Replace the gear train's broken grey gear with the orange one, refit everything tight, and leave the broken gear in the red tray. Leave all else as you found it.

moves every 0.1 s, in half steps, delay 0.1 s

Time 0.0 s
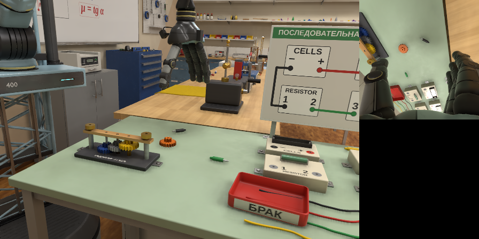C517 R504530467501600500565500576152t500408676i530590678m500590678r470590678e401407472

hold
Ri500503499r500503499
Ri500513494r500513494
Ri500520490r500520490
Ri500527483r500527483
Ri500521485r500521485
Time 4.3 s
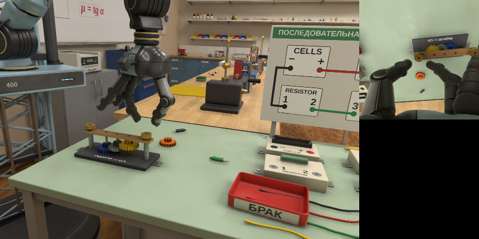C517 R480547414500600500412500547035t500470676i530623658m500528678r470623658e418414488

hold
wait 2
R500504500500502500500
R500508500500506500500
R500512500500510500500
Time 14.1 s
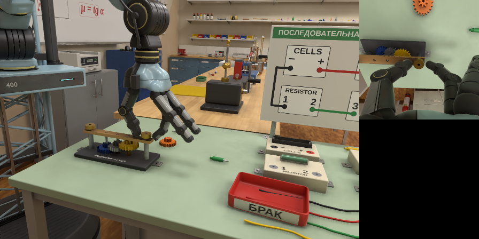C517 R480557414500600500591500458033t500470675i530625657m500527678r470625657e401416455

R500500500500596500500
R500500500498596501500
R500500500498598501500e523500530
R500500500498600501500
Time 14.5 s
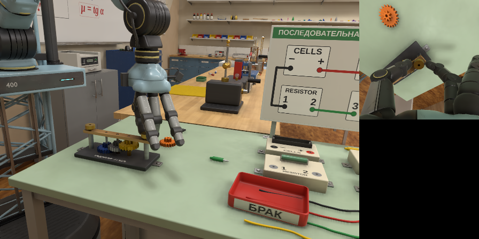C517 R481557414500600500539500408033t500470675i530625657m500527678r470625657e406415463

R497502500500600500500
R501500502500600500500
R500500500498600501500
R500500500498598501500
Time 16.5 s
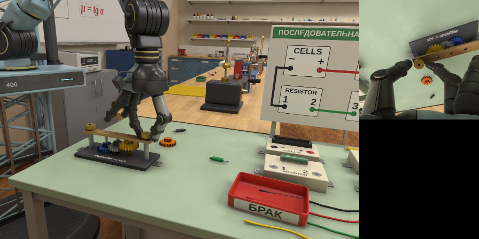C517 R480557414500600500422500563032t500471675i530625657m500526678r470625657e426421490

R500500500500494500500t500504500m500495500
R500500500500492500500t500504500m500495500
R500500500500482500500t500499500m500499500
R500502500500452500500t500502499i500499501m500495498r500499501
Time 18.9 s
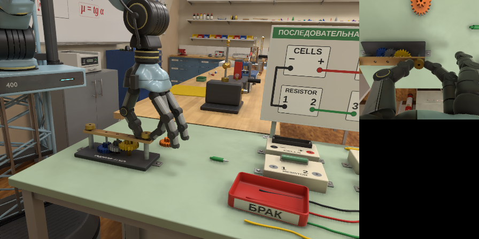C517 R480557414500600500595500470022t500476676i530596676m500521677r470595676e401415455

R500500500502404499500t500508497i500499500
R498498501500404500500
R498498501500404500500
R498498501500404500500
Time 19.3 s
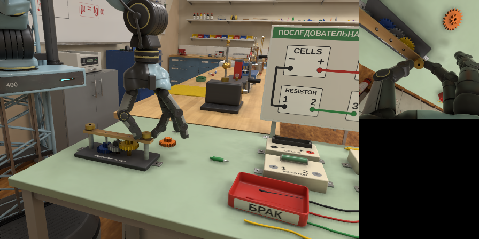C517 R480557414500600499591500541022t500476676i530595676m500521677r470595676e395417448

R498498501502404499500
R498498501501404502500
R498498501501404502500e475522456
R500498500500404500500
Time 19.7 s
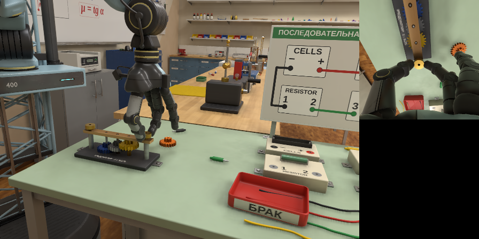C517 R480557414500600500542500591022t500475675i530595676m500521677r470595676e390420440

R499498498502404499500
R500498500502404499500
R499498498502404499500
R499498498500404500500
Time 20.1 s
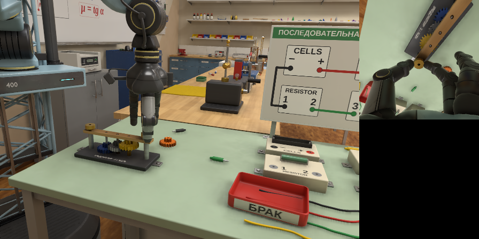C517 R480557414500600500472500596022t500476675i530595676m500521677r470594676e385425431

R499498498500406500500
R500498500502408499500
R499498498502408499500
R500498497499414498500e479530466
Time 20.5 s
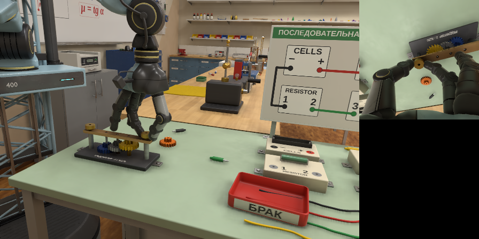C517 R480558414500600501416499555022t500476675i530595676m500521678r470594676e380431424

R502498499499446498500
hold
R500498500500498500500
hold
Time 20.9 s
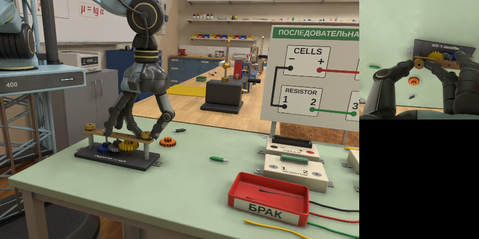C517 R480558414500600500403500525022t500476675i530595676m500521678r470594676e377435419

hold
R502498499500504500500t500506498m500490497
R500498497500508500500t500502499m500497499
R499498498500514500500t500499500m500500499
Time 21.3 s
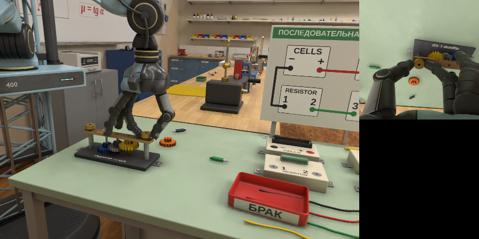C517 R480558414500600500403500526022t500476675i530595676m500522678r470594676e377435419

R500498500500524500500m500500499
R500498500500552500500t500499500m500500499
R500500500500580500500t500499500m500501500
R500500500500592500500t500497500m500502500
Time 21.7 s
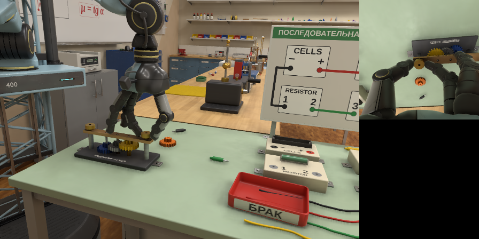C517 R480557414500600500414500552026t500474675i530595676m500524678r470594676e379433421

R501500502500592500500m500502500
R500500500498592501500i500505497m500502500r500506497
R500500500498594501500i500510495r500510495
R500500500500596500500t500499500i500519490m500501500r500519490
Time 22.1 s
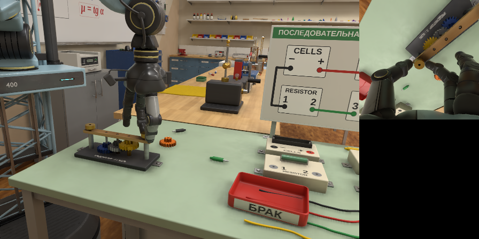C517 R480557414500600500467500595031t500472675i530597675m500526678r470597675e383426429

R500498500500596500500i500519488r500520488e520480533
R498498501500596503500i500515489r500515489
R500500500498596501500i500505496
R501500502500596500500i500506495r500505496
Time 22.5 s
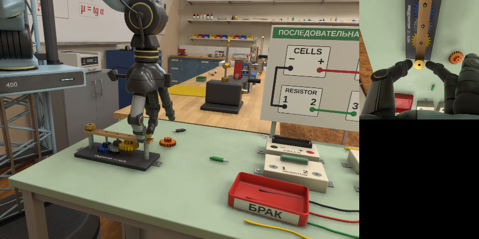C517 R480557414500600500538500592032t500471676i530615665m500527678r470618663e388422437

R498500501500596500500t500499500r500503497
R500500500498596501500i500505496
R498500501498594501500i500505496r500505496
R500500500500594500500i500505496r500504496
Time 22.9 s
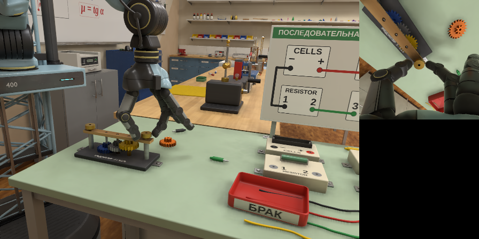C517 R480557414500600500590500544033t500471676i530619662m500527678r470616664e394418445

R500498500500596500500i500504496
R500500500498596501500r500505496
R501500502498596501500i500503497r500504497
R500500500500596500500i500505496
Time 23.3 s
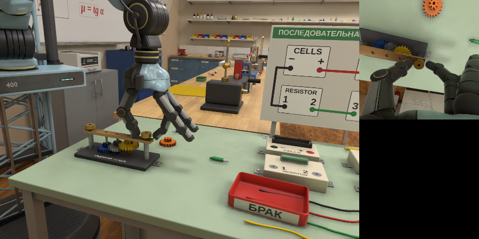C517 R480557414500600500597500475033t500470676i530621660m500527678r470618663e399416453

R500500500500596500500r500505496
R500500500498596501500i500503497r500504496e520496530
R501500502498596501500
R500500500498598501500r500504496
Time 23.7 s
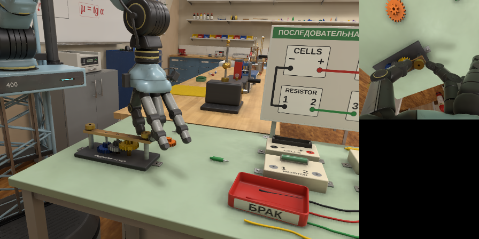C517 R480557414500600500556500417033t500470676i530625657m500527678r470621660e404415460

R498500501498600501500r500503497
R500500500498600501500
R500500500500600500500
R500500500500600500500r500503497
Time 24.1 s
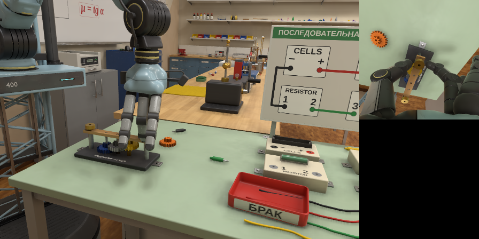C517 R480557414500600500484500401033t500470676i530625656m500527678r470620661e410415468

R500500500498598501500
R500500500498598501500r500503497
R500500500498596501500r500503497
R500500500498596501500r500506494
